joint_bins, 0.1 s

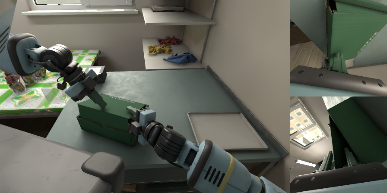R joints 83 54 -72 132 -157 25 -28, 475 -46 114, 55 81 -21, -32 -2 -95, 38. L joints 142 40 -106 116 -69 51 -28, 461 54 152, 11 -52 -85, 98 -9 18, 0. Torso joints 401. Base. Camera 115 -225 503, 76 24 -61, 30 -95 -1

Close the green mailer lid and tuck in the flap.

115 129 141 133 126 137 125 88 127 128 128 128 128 128 128 0 129 128 128 128
